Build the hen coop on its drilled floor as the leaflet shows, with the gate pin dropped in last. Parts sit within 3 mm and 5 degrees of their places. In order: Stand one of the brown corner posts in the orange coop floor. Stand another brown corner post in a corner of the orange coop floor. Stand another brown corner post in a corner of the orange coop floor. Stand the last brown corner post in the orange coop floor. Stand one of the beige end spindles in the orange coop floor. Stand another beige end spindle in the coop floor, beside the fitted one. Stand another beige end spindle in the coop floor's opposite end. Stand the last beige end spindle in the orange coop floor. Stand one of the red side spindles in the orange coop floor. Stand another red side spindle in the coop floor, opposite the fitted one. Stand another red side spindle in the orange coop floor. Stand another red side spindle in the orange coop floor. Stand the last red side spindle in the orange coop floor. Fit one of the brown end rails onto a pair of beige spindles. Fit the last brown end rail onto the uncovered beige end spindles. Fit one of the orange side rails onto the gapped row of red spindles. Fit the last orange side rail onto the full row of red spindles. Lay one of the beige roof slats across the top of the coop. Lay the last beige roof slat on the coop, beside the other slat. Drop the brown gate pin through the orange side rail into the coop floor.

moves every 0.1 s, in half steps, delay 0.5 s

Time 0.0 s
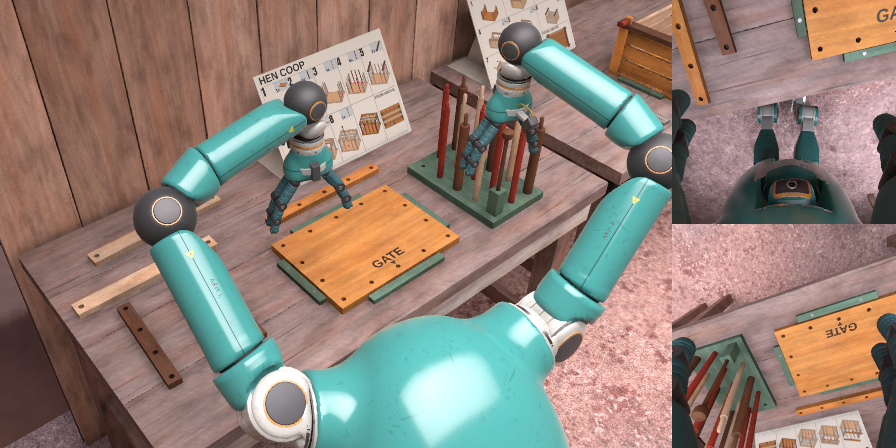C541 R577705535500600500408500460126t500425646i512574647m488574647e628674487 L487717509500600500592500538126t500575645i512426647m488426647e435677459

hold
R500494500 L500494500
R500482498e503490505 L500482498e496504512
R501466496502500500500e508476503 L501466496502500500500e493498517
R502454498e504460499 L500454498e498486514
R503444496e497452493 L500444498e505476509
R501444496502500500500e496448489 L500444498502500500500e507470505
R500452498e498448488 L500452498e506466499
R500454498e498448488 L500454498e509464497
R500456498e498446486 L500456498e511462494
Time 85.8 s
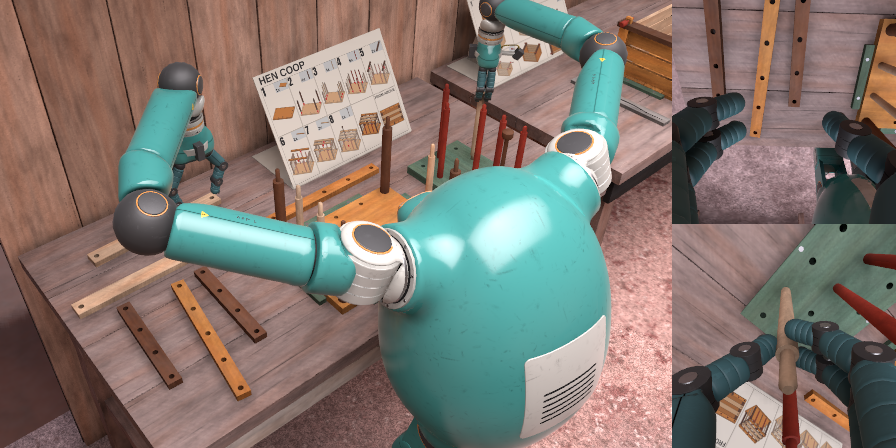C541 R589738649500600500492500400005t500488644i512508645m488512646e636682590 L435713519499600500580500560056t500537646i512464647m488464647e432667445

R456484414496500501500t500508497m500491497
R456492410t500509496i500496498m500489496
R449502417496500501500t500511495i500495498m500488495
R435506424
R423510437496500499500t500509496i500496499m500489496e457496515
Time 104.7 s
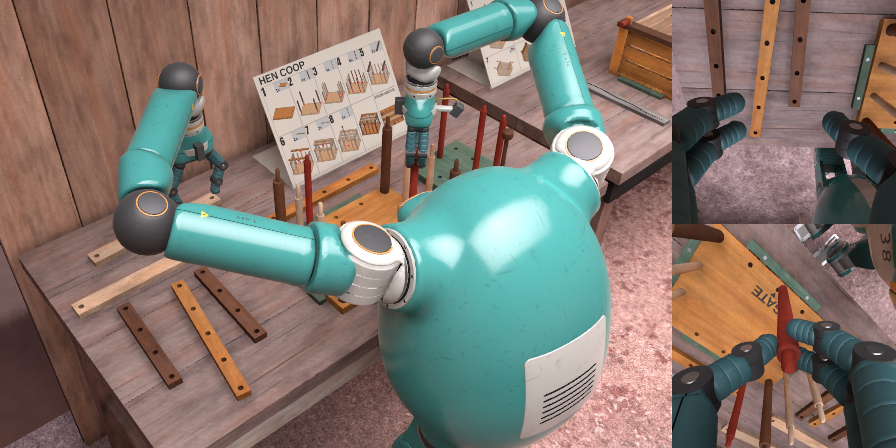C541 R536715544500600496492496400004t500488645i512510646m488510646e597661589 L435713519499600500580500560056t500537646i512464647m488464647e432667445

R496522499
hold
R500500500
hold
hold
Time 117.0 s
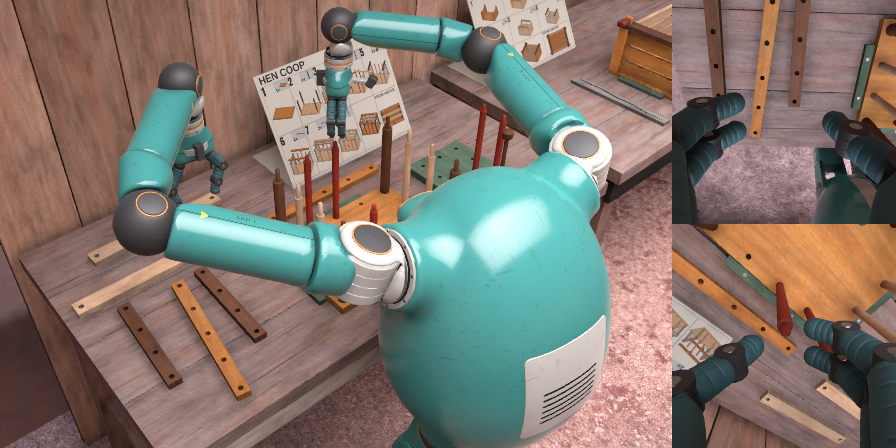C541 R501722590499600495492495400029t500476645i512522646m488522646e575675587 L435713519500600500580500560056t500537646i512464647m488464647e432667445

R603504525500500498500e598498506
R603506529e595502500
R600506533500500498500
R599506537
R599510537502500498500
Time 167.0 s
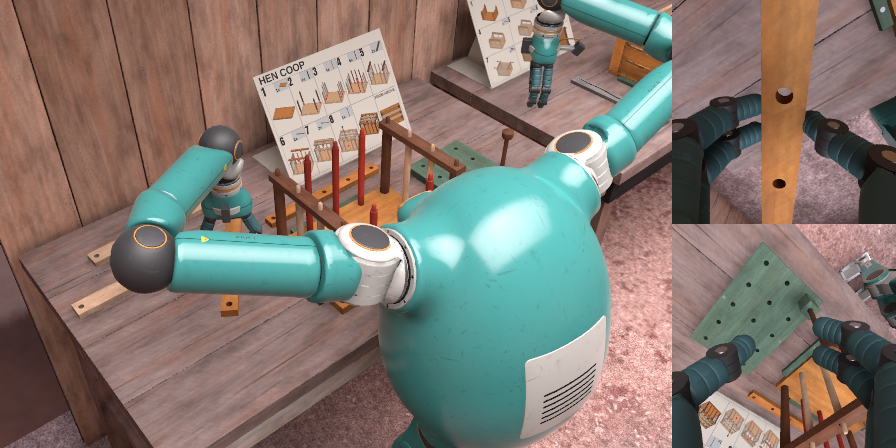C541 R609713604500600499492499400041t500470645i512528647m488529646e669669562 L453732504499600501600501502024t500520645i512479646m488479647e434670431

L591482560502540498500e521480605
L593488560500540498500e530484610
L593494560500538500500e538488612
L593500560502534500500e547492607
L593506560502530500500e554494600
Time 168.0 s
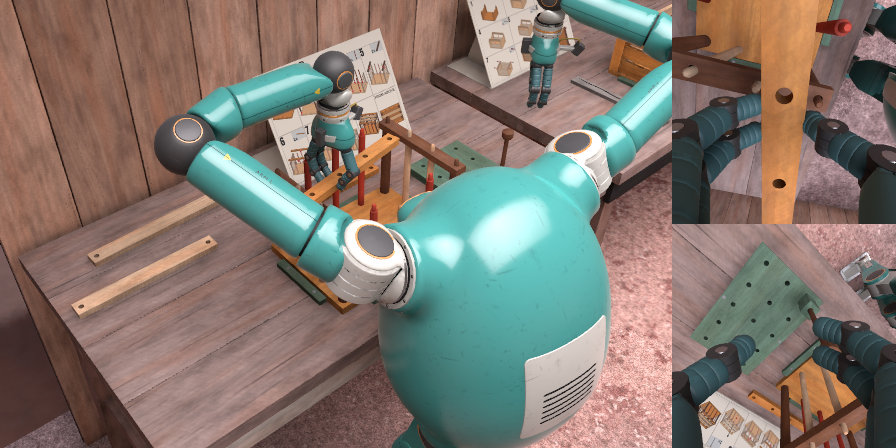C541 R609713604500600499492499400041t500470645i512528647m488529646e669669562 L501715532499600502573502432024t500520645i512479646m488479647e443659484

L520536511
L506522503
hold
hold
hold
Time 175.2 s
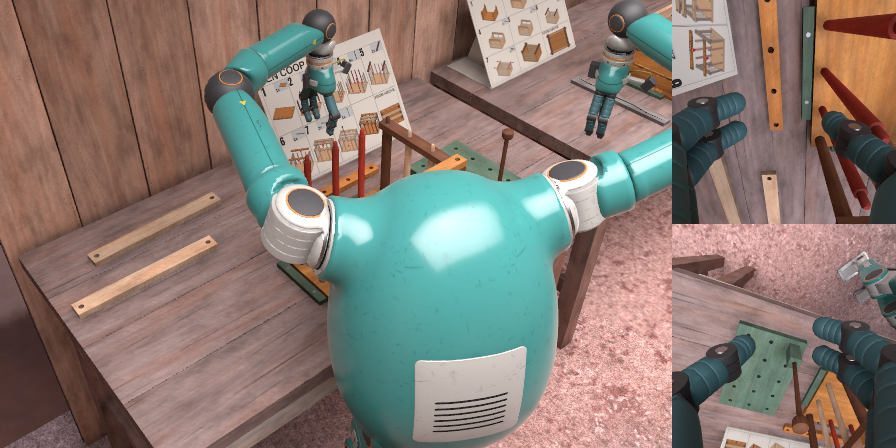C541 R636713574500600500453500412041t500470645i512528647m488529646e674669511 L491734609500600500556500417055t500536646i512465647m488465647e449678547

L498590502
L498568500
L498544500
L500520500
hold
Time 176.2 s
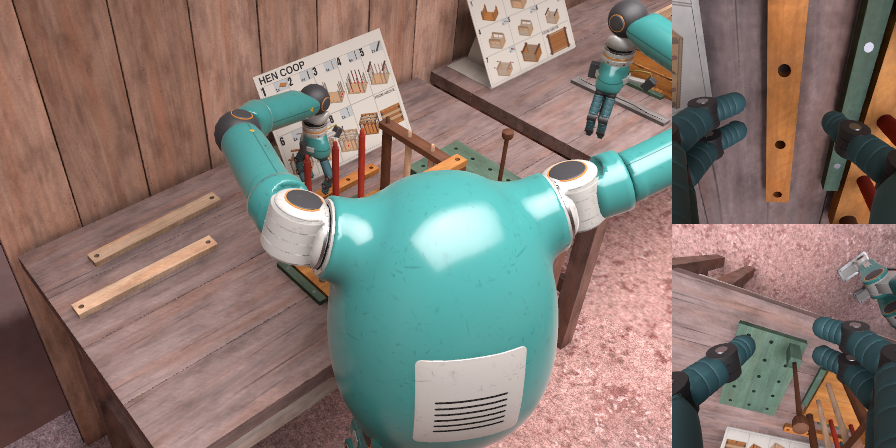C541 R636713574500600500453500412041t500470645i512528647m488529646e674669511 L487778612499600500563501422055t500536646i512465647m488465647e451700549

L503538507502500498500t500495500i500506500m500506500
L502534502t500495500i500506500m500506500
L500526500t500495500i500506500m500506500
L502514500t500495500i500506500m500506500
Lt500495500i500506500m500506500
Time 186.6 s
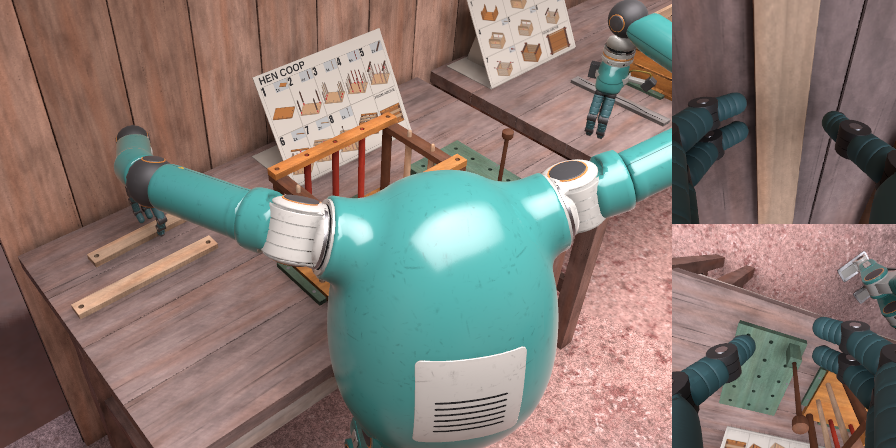C541 R636713574500600500453500412041t500470645i512528647m488529646e674669511 L389786585501600501565500424053t500536646i512466647m488466646e414705517

Lt500494500i500505500m500505500
Lt500499500i500501500m500501500
Lt500490497i500507498m500507498
L500498500t500481493i500514496m500514496
L500484500t500476490i500519494m500519494
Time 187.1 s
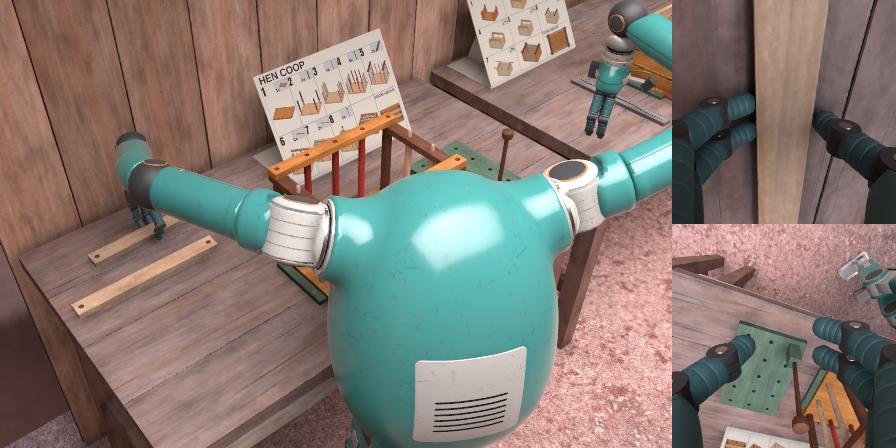C541 R636713574500600500453500412041t500470645i512528647m488529646e674669511 L388789584501600501565500424039t500529646i512473647m488473647e415707518

L500470502
L500464502t500477491i500520494m500520494
L500468500
L500478500
hold
hold
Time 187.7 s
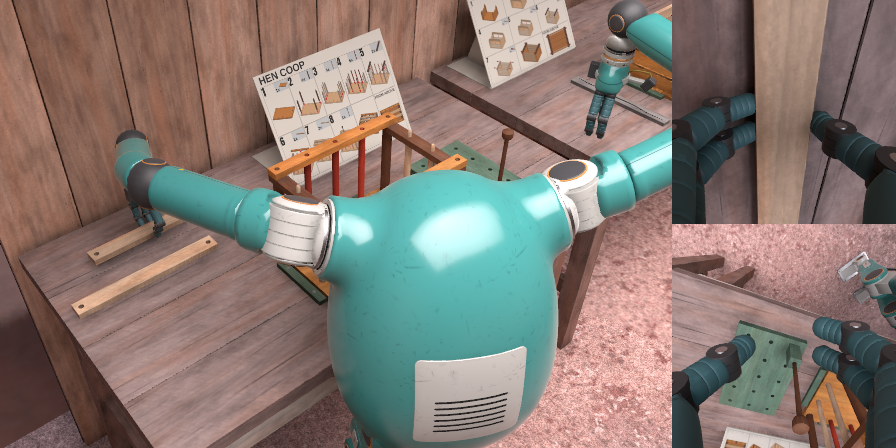C541 R636713574500600500453499412041t500470645i512528647m488529646e674669511 L388787584501600501565500424034t500525645i512474647m488474647e414706517

hold
L504484499
L510466500e493470493
L528444501
L549432500
L565426499
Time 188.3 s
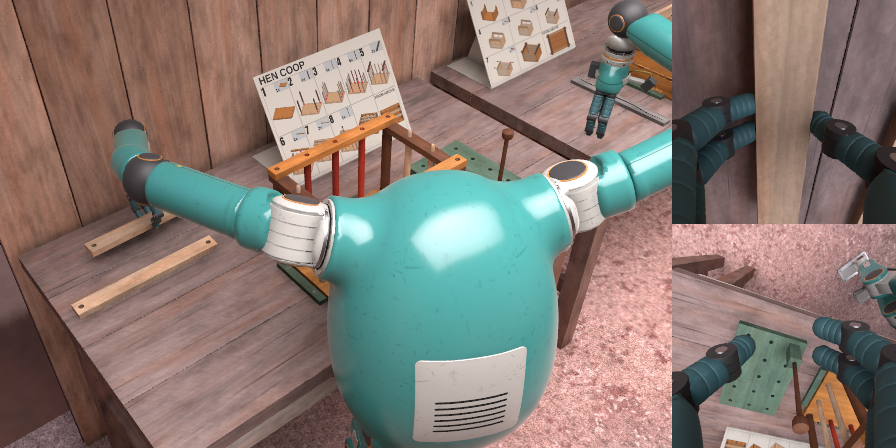C541 R636713574500600500453500412041t500470645i512528647m488529646e674669511 L388781584501600501565500424034t500525645i512474647m488474647e413702516

L575430498500500500500
L581434499
L585436500
L587440498500502500500
L589442499
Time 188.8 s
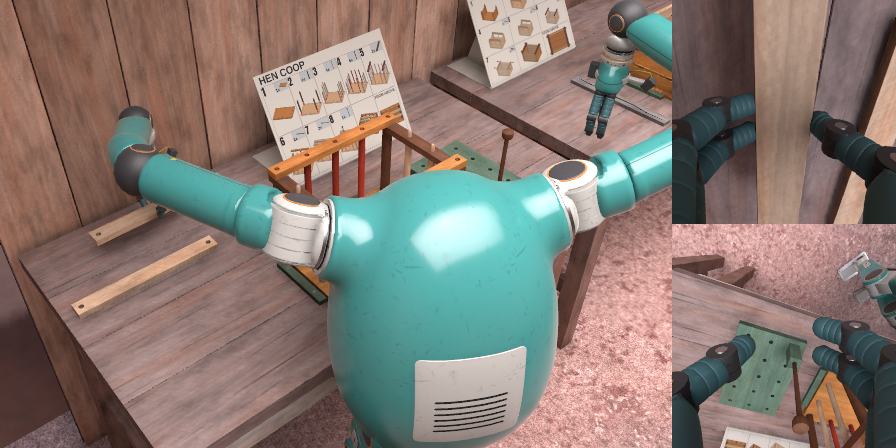C541 R636713574500600500453500412041t500470645i512528647m488529646e674669511 L394771584501600501565500424034t500525645i512474647m488474647e411694513

L589444499
L589444499
L589444499500502498500
L591442499e515474519
L592444497e519470521
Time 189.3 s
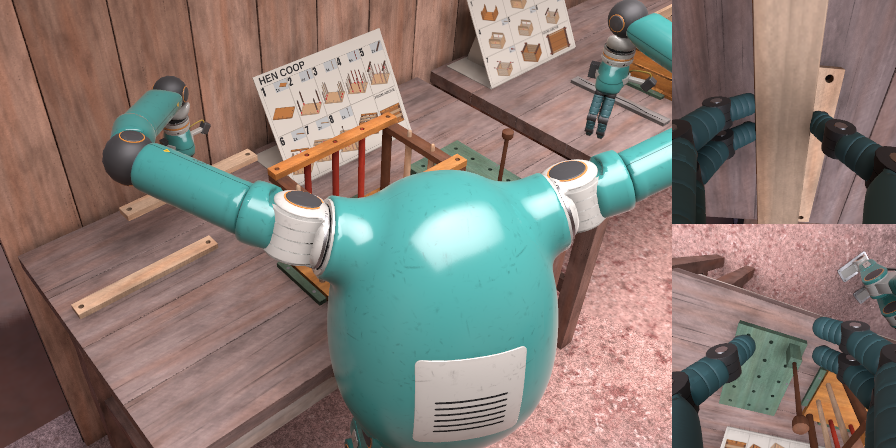C541 R636713574500600500453499412041t500470645i512528647m488529646e674669511 L416753583500600501565501424034t500525645i512474647m488474647e410684508

L590444497500500500500
L590444497502502500500
L592448497
L596452496
L598460494
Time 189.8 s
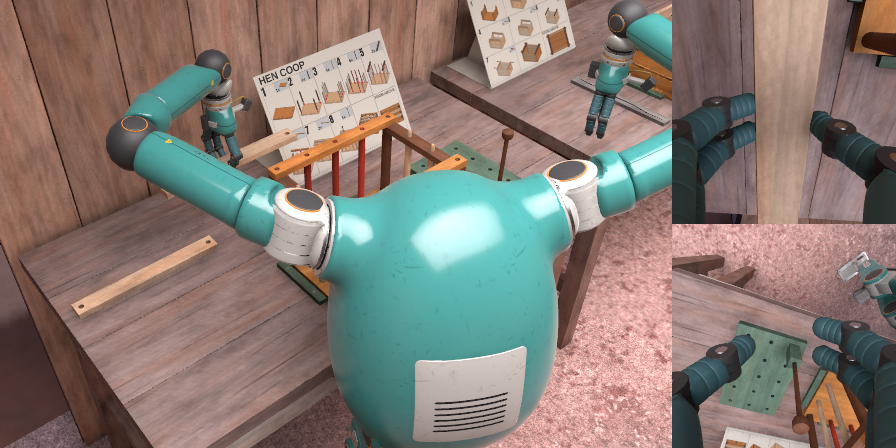C541 R636713574500600500453499412041t500470645i512528647m488529646e674669511 L441738582500600502564501423034t500525645i512474647m488474647e413678511

L600468494e543478544
L604476495500502500500e547478544
L605488493e553482547
L603500493
L592514493
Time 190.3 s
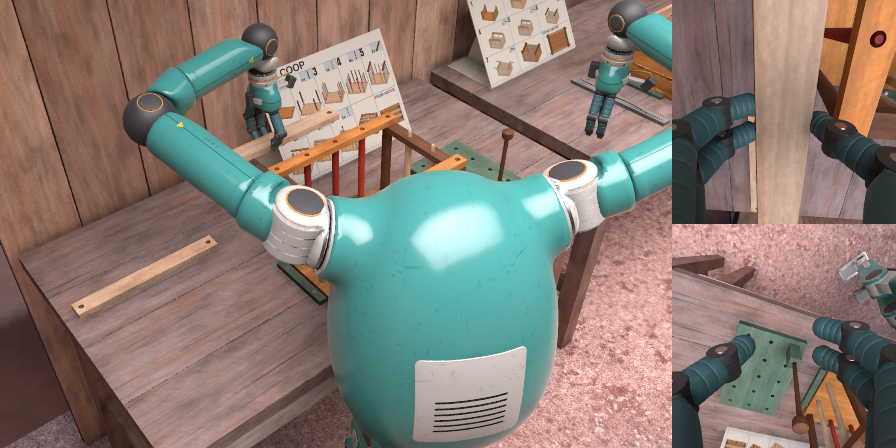C541 R636713574500600500453500412041t500470645i512528647m488529646e674669511 L465724581500600503563502423034t500525645i512474647m488474647e420672520

L578526495502502498500
L547534496
L521532497
L506518499
hold
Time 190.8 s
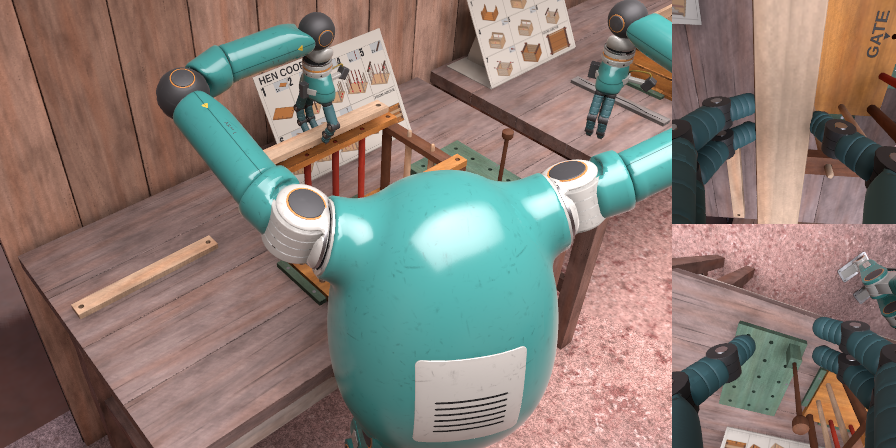C541 R636713574500600500453499412041t500470645i512528647m488529646e674669511 L493719579499600502563502422034t500525645i512474647m488474647e433667533

L500500500
Lt500478492i500520493m500520493
L500500500
L506502491
L515504482
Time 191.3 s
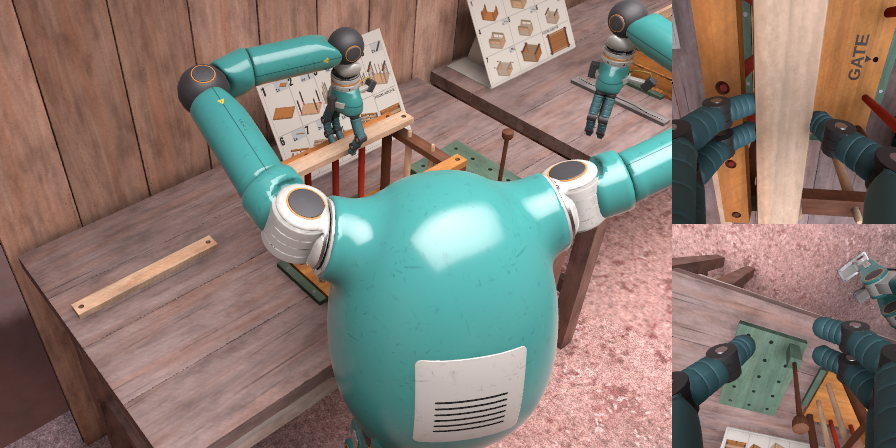C541 R636713574500600500453500412041t500470645i512528647m488529646e674669511 L504726578499600503562503421034t500525645i512474647m488474647e439670539

L518506479
L515506482
L508508489
L503512496
L500516498
L500516498
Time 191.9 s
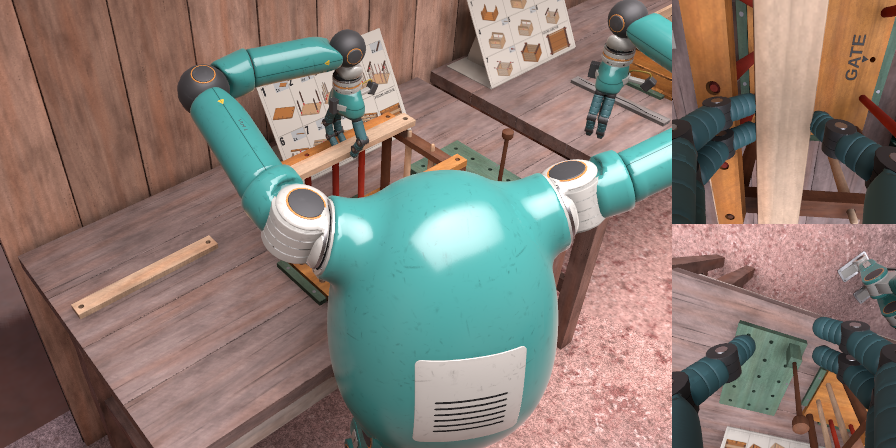C541 R636713574500600500453500412041t500470645i512528647m488529646e674669511 L506727575500600503562503422034t500526645i512475646m488475646e440670539

L500518500
L502518500
L500512500
L500502500502500500500e500494498
L500502500e500494498
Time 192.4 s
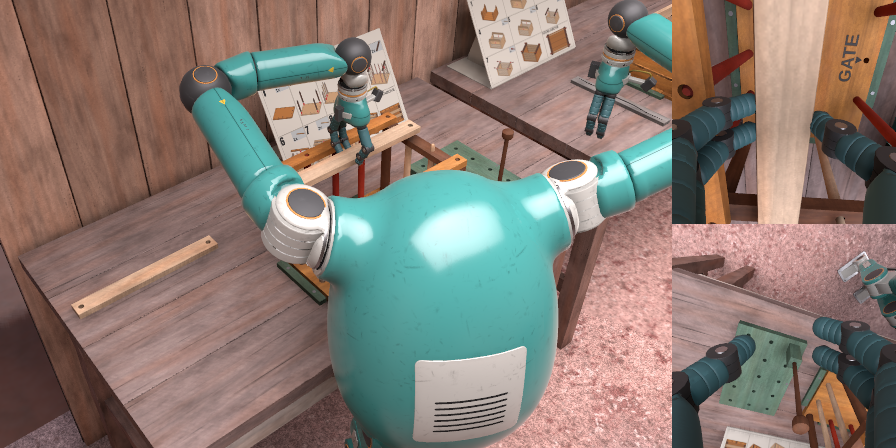C541 R636713574500600500453500412041t500470645i512528647m488529646e674669511 L508730573500600503562503422034t500526645i512475646m488475646e440671539

Le500498500
hold
hold
Lt500483495i500515496m500515496
L500500500t500494499i500505499m500505499
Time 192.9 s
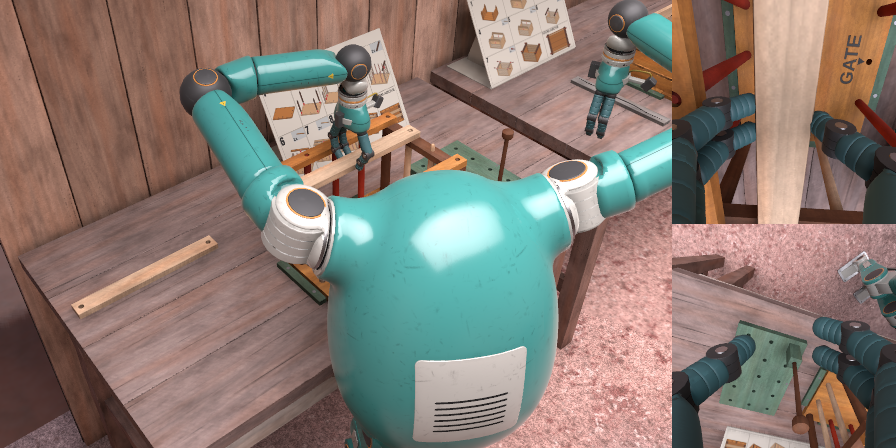C541 R636713574500600500453500412041t500470645i512528647m488529646e674669511 L508733573500600504562503421034t500526645i512475646m488475646e440672540

Lt500501500i500499500m500499500
L500498500t500502500i500498500m500498500
L498482500t500503500i500497500m500497500
L494462499t500504500i500496500m500496500
L479446494t500513500i500489500m500489500
L455442489t500519500i500482500m500481500
L426452482t500517500i500483500
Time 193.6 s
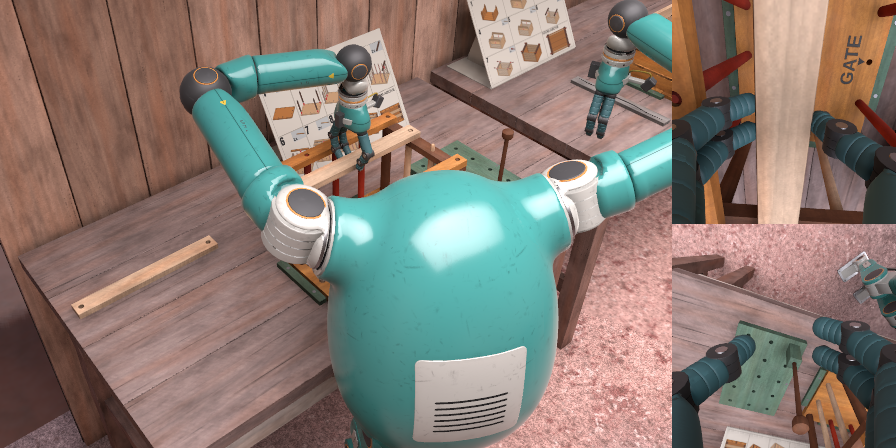C541 R636713574500600500453499412041t500470645i512528647m488529646e674669511 L508733573500600504562503422036t500527645i512473647m488473647e440671540

L406468478498500500500e435490437
L396488477e431498428
L392502476
L392516478498498502500m500499500
L396524481
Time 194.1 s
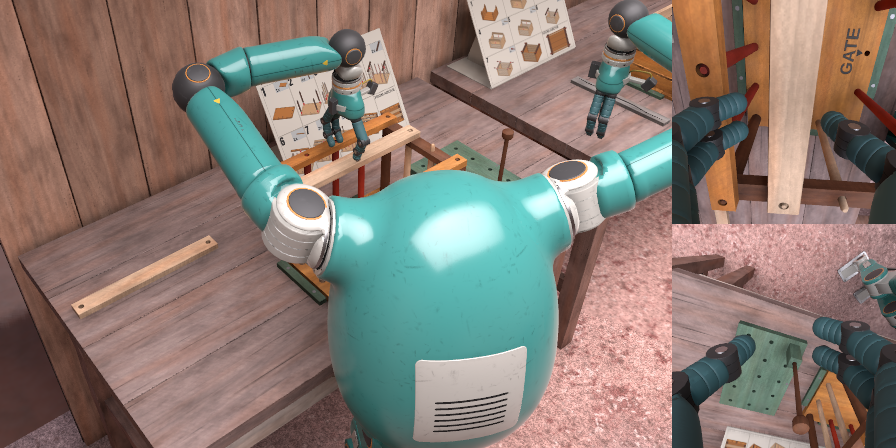C541 R636713574500600500453500412041t500470645i512528647m488529646e674669511 L503723572500600504562504422060t500539646i512463647m488462647e436667535

L397534483
L399540483498500500500
L401546486
L403552488e476512439
L406558493498500502500e482510450
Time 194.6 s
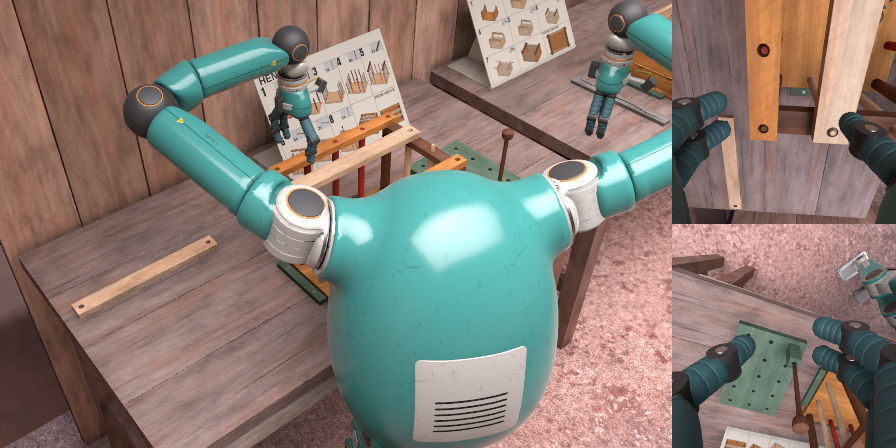C541 R636713574499600500453499412041t500470645i512528647m488529646e674669511 L476720566500600503562503422080t500549645i512452647m488452647e418668516

L410560495
L413566500
L418572503
L426578506498500500500
L432584507
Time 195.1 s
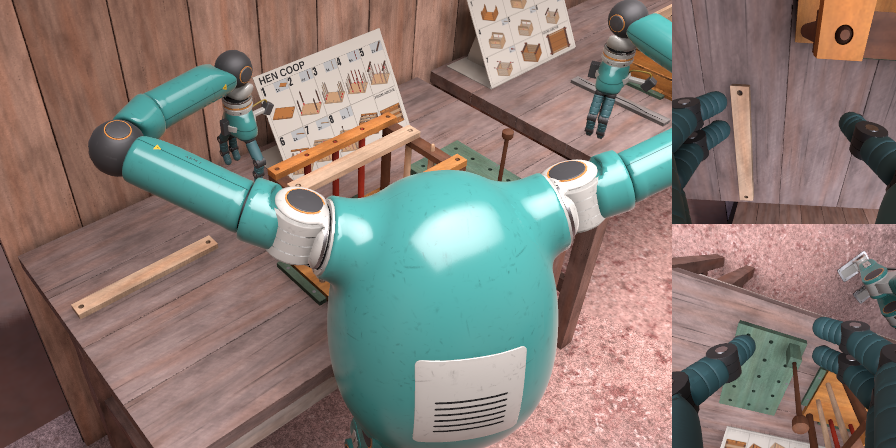C541 R636713574500600500453500412041t500470645i512528647m488529646e674669511 L449731562501600502563501422081t500549645i512452647m488452647e408673498

L444588505
L459584503
L477566502
L491542503
L498520502
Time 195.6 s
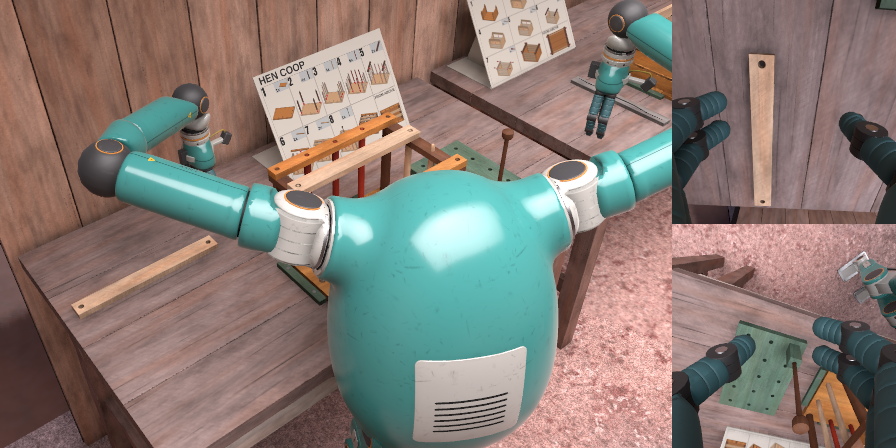C541 R636713574500600500453500412041t500470645i512528647m488529646e674669511 L426750563501600501563500422081t500549645i512452647m488452647e405678491

hold
hold
hold
L489506490t500495500i500504500m500505500
L475514480
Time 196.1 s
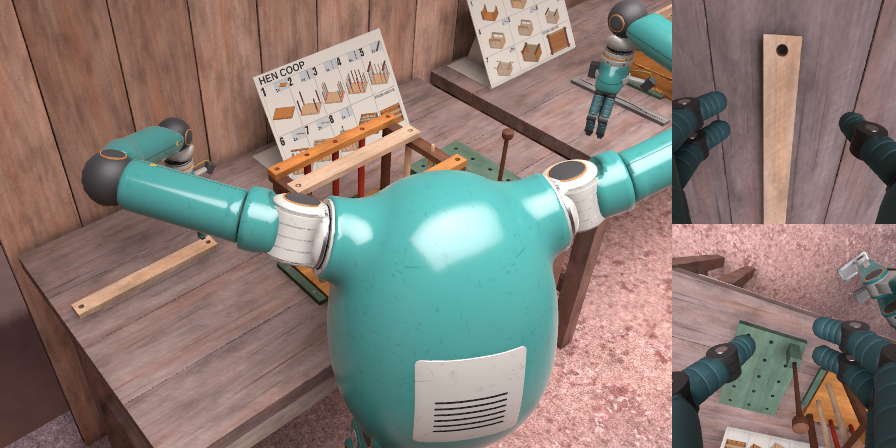C541 R636713574500600500453500412041t500470645i512528647m488529646e674669511 L417769564501600500563500422081t500549645i512452647m488452647e405685494

L457524465i500504500
L443530454t500498500i500505500m500505500
L432534446t500498500i500505500m500505500
L428536444498500500500t500496500i500505500m500505500
L432538444t500495500i500505500m500505500e498492473
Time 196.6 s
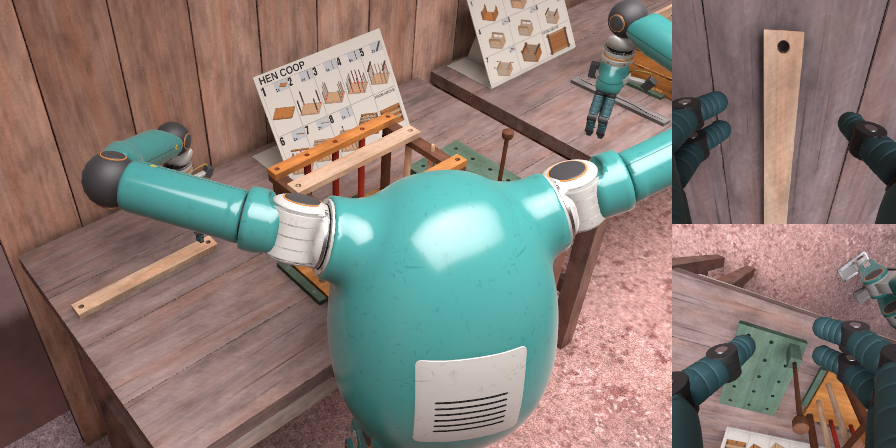C541 R636713574500600500453500412041t500470645i512528647m488529646e674669511 L415771563501600501563500422077t500547645i512453647m488454647e405685493

L437536449t500495500i500505500m500505500
L454532462t500495500i500505500m500505500
L470534473t500495500i500505500m500505500
L484530487t500495500i500505500m500505500
L493526495t500495500i500505500m500505500
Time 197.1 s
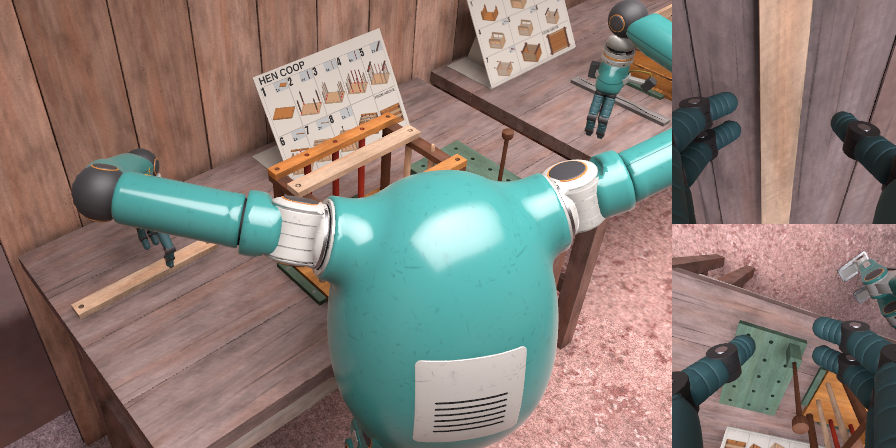C541 R636713574500600500453500412041t500470645i512528647m488529646e674669511 L399780550501600500563499422065t500542645i512460647m488461647e403685485

L498516498t500495500i500505500m500505500
Lt500495500i500505500m500505500
L500500500t500495500i500506500m500506500
Lt500495500i500506500m500501500
Lt500495500i500506500m500499500
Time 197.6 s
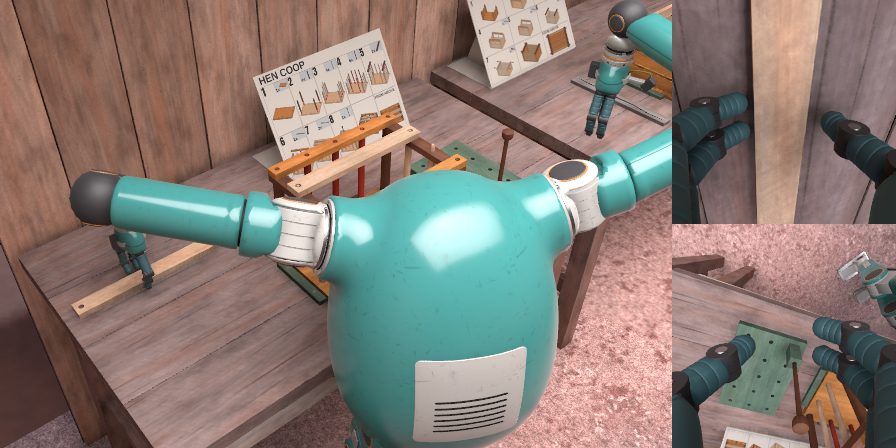C541 R636713574500600500453500412041t500470645i512528647m488529646e674669511 L389789542501600500563499422049t500534645i512467647m488468647e402686483

Lt500499500i500501500m500501500
Lt500491498i500507498m500509498
L500498500t500483494i500514496m500516496
L500484500t500476491i500520494m500519494
L500470502i500519494
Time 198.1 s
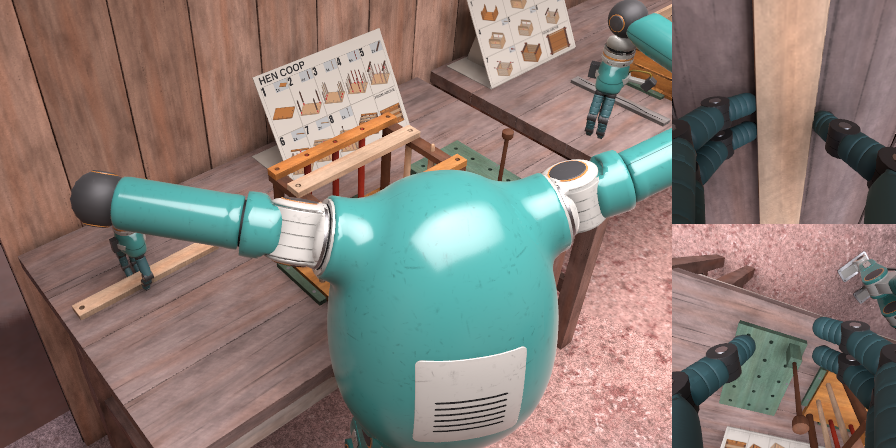C541 R636713574500600500453500412041t500470645i512528647m488529646e674669511 L389790542501600500563500422038t500528646i512473647m488472647e402687483

L500464502t500476491i500520493m500519494
L500468500
L500480500
L500492500
L500498500
hold
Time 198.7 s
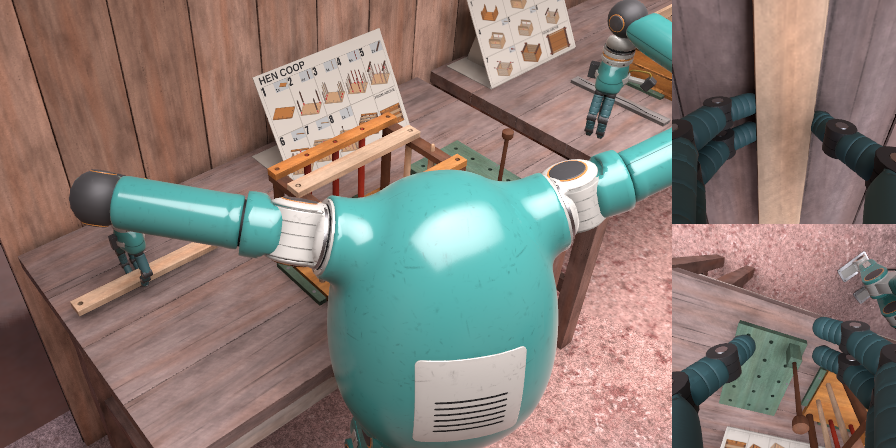C541 R636713574500600500453500412041t500470645i512528647m488529646e674669511 L389787542501600500563500422034t500526645i512475647m488475646e403685482

L500496500
L500482500
L502464500
L510438502
L517418505
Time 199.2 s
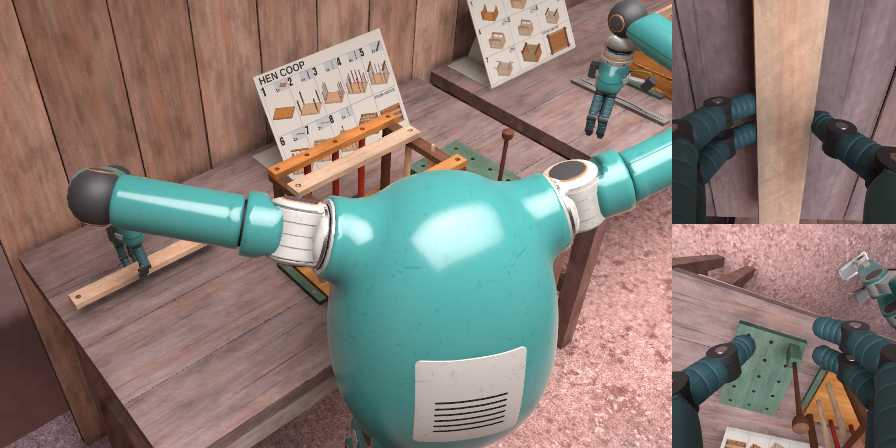C541 R636713574500600500453500412041t500470645i512528647m488529646e674669511 L389782542501600500563499422034t500526645i512475647m488475646e403683480

L527406509
L537404512
L548408516500500500500
L558414520
L565420523
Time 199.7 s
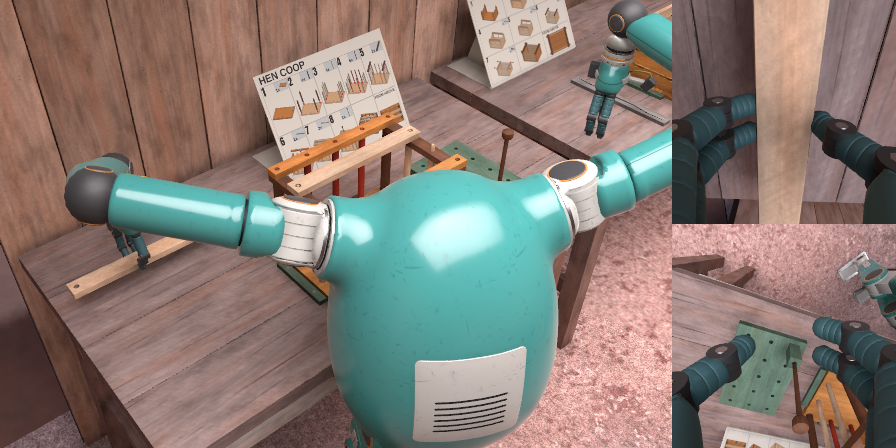C541 R636713574500600500453500412041t500470645i512528647m488529646e674669511 L391772542501600500563500422034t500526645i512475647m488475646e403680477

L571426524
L577432525502500498500
L579434523
L584438522
L588442521
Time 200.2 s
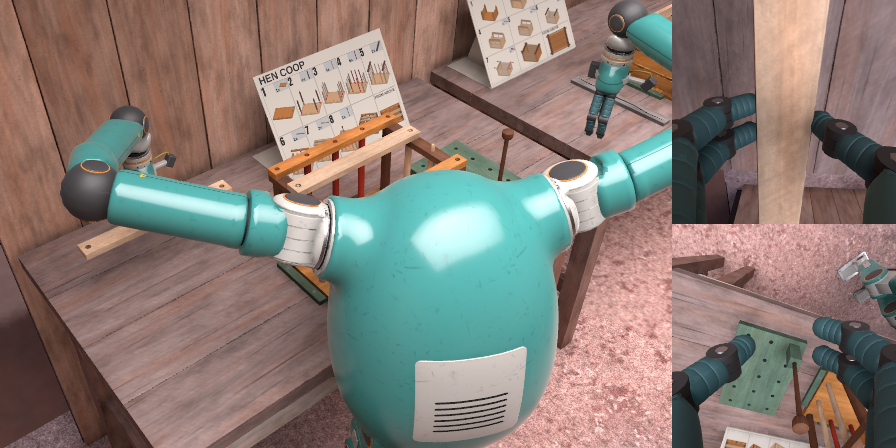C541 R636713574500600500453500412041t500470645i512528647m488529646e674669511 L403748546500600501563500422034t500526645i512475647m488475646e405674472

Re498500500 L592448519e507492546
L593452515e508490550
L597458512500502500500e510488552
L600466508
L602472507
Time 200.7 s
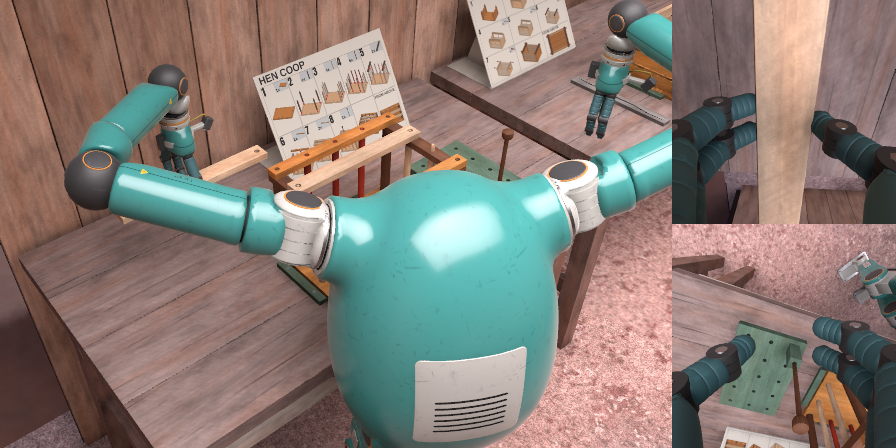C541 R636713574500600500453500412041t500470645i512528647m488529646e674669511 L424730552500600501563501422034t500526645i512475647m488475646e405673477

L604478507502500498500
L606482509
L606486509
L606492511e543486580
L605496513e552484580
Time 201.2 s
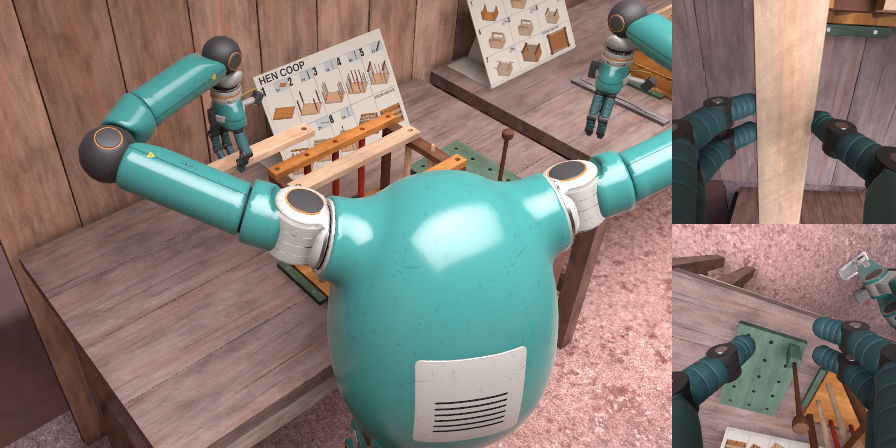C541 R636713574500600500453500412041t500470645i512528647m488529646e674669511 L450718555500600501562501422034t500526645i512475647m488475646e407670491

L607498516e558486580
L607504516e564490580
L605512515e568496576
L601516517e572496567
L589532515
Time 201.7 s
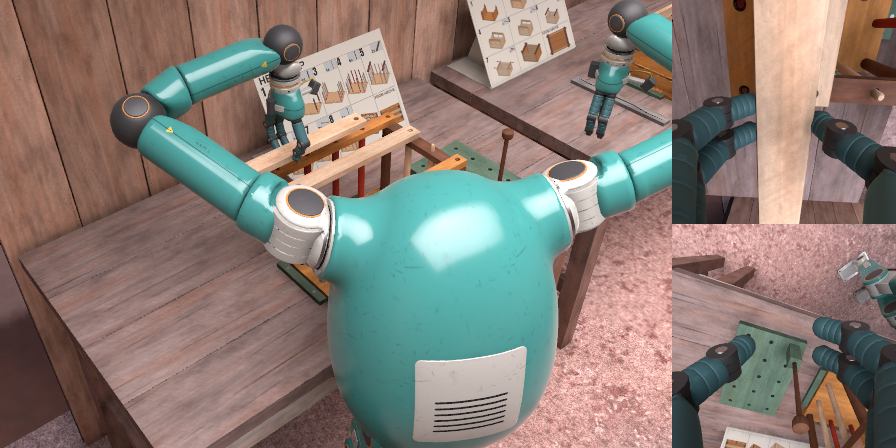C541 R636713574500600500453500412041t500470645i512528647m488529646e674669511 L478715557500600502562502422034t500526645i512475647m488475646e416668512

L571544512
L543544507
L520536503
L506520499
hold
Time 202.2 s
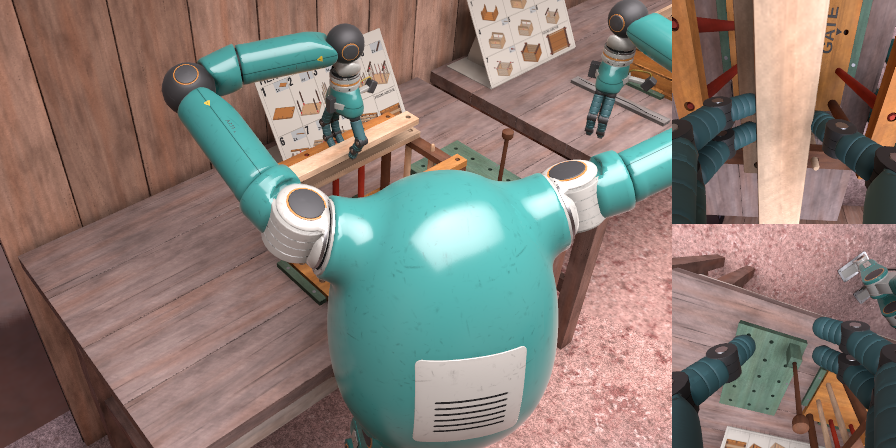C541 R636713574500600500453500412041t500470645i512528647m488529646e674669511 L506718561499600502562502422034t500526645i512475647m488475646e434665533

hold
hold
L507502493
L513504482502502500500
L518506479
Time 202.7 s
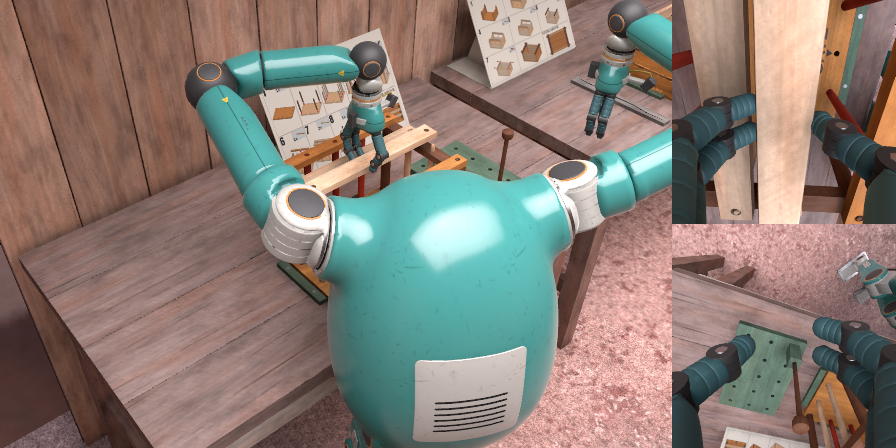C541 R636713574500600500453500412041t500470645i512528647m488529646e674669511 L515727562500600502562501422034t500526645i512475647m488475646e443669540

L515508482
L508510489
L503512496
L500514500
L500516500
L500518500
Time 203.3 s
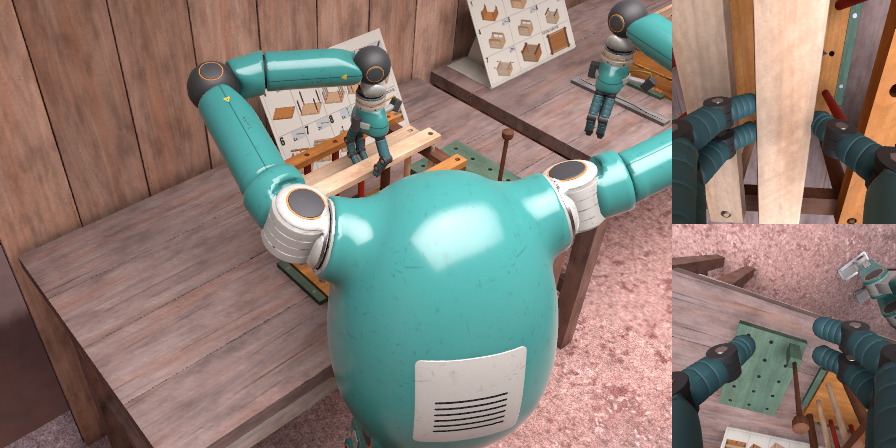C541 R636713574500600500453500412041t500470645i512528647m488529646e674669511 L517727559500600503561502421034t500526645i512475647m488475646e444669541

L500518500
hold
L500504498
L500502500
hold
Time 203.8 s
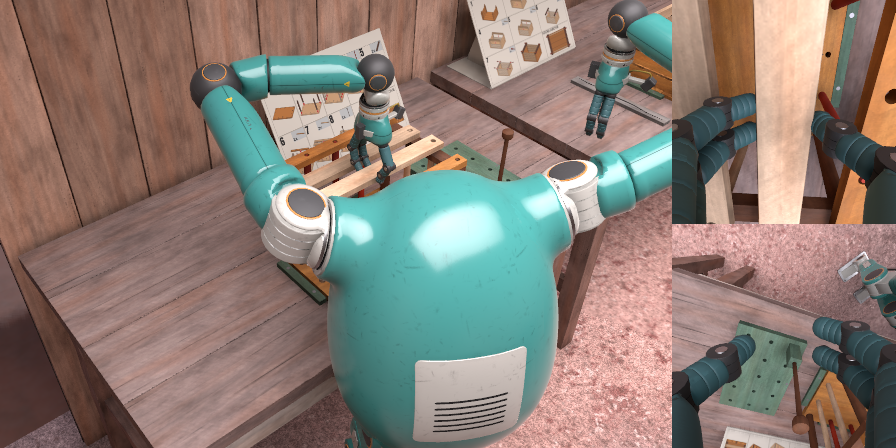C541 R636713574500600500453500412041t500470645i512528647m488529646e674669511 L518731558500600502561502421034t500526645i512475647m488475646e444671542

R498500502 Lt500482494i500515495m500514496
R485498506 Lt500494498i500505499m500505499
R470496511 L500500500t500501500i500499500m500499500
R446496521 Lt500502500i500498500m500498500
R426494528 L500496500t500503500i500497500m500497500
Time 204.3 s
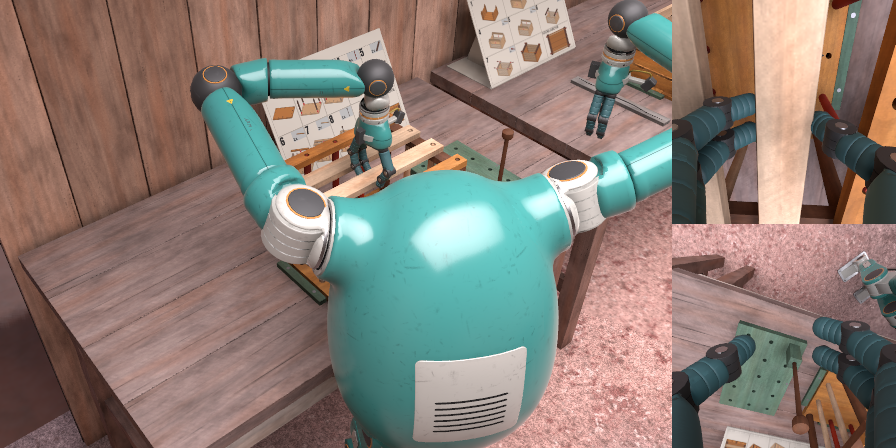C541 R636713574500600500453500412041t500470645i512528647m488529646e674669511 L518733558500600502561502421034t500526645i512475647m488475646e444672542

R413494534 L500482500t500504500i500496500m500496500
R409496538 L498464500t500508500i500493500m500493500
R408504540e453510588 L490442498t500506500e493464483
R412512542e448508581 L476426498
R420524542 L454426494
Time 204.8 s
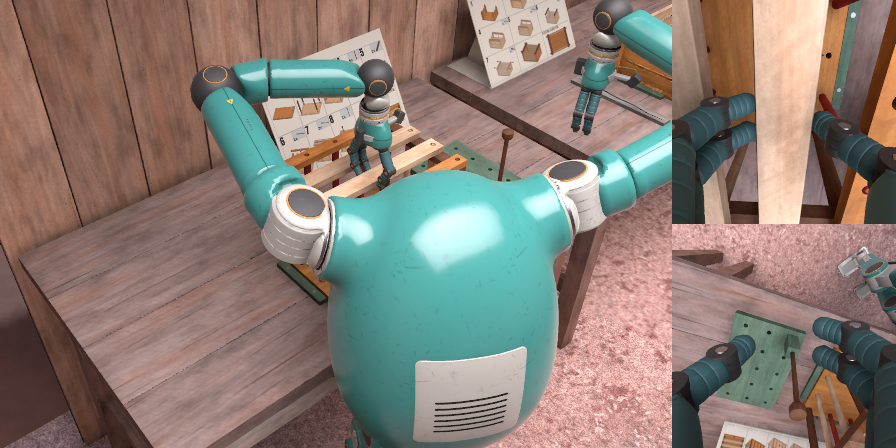C541 R628713578500600500453500412041t500470645i512528647m488529646e673671518 L518733558500600502561502421039t500528645i512472647m488473647e444672543

R431538535 L434438493
R451556524 L415462490498500500500
R471564515502498500500 L402480490
R489556506 L396494489
R498538502 L396500489498500502500
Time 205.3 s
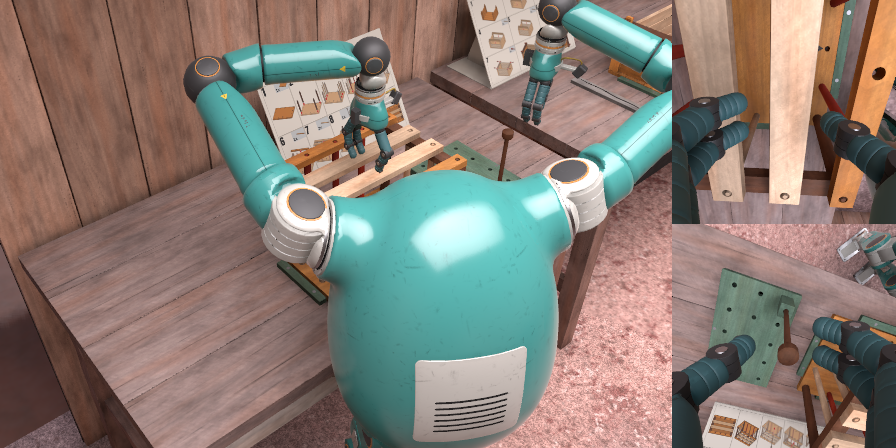C541 R604713588500600500453500412041t500470645i512528647m488529646e662674541 L515719557500600503561502421053t500535645i512466647m488466647e443666539

R502520500 L396502489e440512423
L396502491e447508418
L394500493e455510419
L393500495e462510421
L395502495e471510428
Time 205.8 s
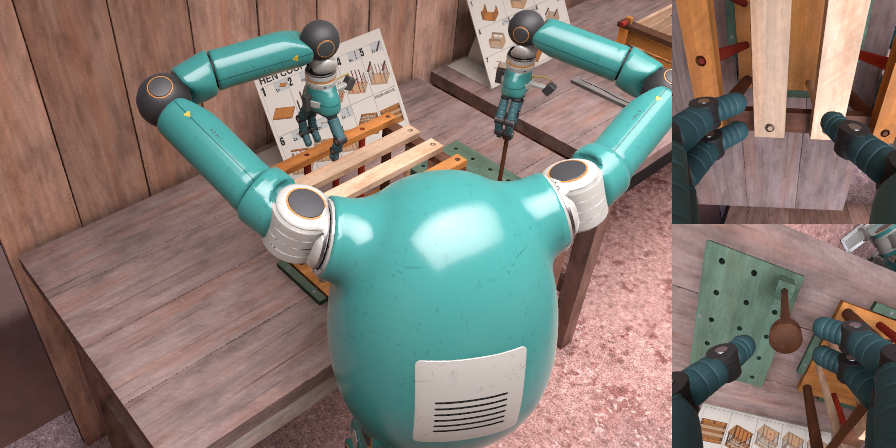C541 R594727593500600500454500411041t500470645i512528647m488529646e655681551 L490712555500600502561501421053t500536645i512465647m488466647e425665523

L397500495498500502500e477508433
L403502498e483508444
L413500498e489504454
L436500497
L458500499
